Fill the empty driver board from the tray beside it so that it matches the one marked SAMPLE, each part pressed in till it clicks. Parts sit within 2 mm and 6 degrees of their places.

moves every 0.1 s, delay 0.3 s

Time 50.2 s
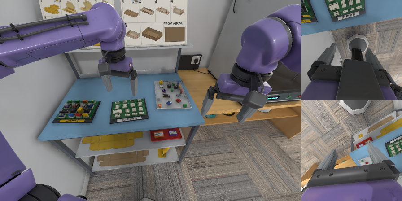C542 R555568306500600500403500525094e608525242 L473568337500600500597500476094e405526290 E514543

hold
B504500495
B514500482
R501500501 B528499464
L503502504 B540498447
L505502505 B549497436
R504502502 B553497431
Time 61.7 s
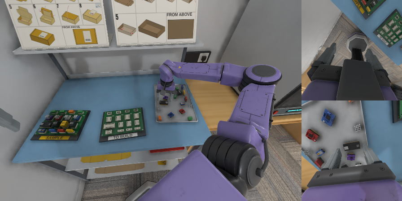C547 R522631371500600500401500511068e591559326 L401566281500600500582500557094e392525198 E465548

R500515500
R500511500
hold
hold
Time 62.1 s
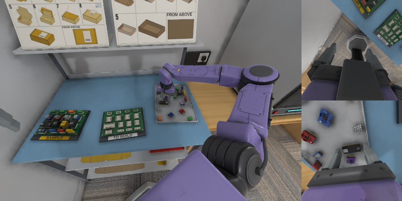C547 R522637371500600500401500511068e590560327 L401566281500600500582500557094e392525198 E465548

hold
R500500500500500501460
R500500500500500501460
R500500500500500500460
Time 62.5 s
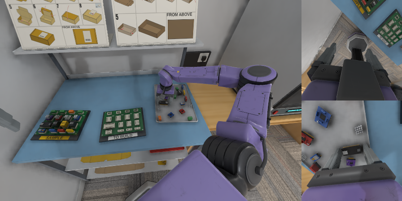C547 R522638371500600500401500511068e590560328 L401566281500600500582500557094e392525198 E465548

R500500500500500500490
R500499500500500500490
R500493500500503500490
R499486499500507500500
R495480497500514500500
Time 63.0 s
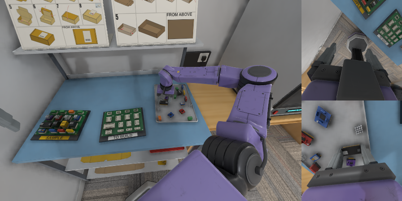C547 R522638371500600500401500511055e590560327 L401566281500600500582500557094e392525198 E465548

R491478495500520500500
R486479492500523500500
R482483489500525500500
R478487487500525500500
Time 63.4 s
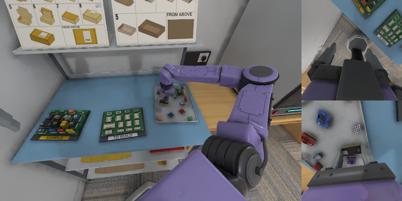C547 R521634371499600500402499520055e590559327 L401566281500600500582500557094e392525198 E465548

R476491487500525500500
R475494487500525500500
R475497486500525500500
R475498486500525500500
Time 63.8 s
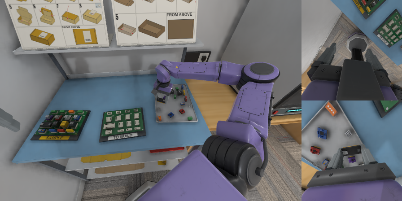C547 R514628367500600500413500549055e587556328 L401566281500600500582500557094e392525198 E465548

R475499486500525501500
R475499486500526501500
R475499486500526501500
R475500486500526500500
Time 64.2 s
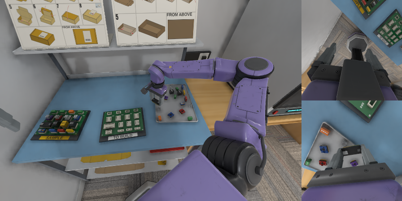C547 R507627363500600500427500569055e581553331 L401566281500600500582500557094e392525198 E465548

R475500486500525500500
R475500486500525500500
R474500486500525501500
R475500486500526501500
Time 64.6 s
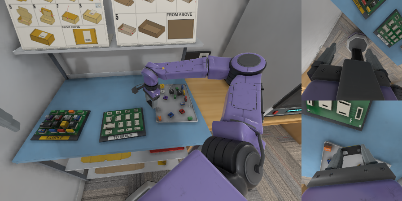C547 R499627359500600501450500587055e575551333 L401566281500600500582500557094e392525198 E465548

R475500486500526501500
R475500486499525500500
R475499486500525500500
R475500486500525500500
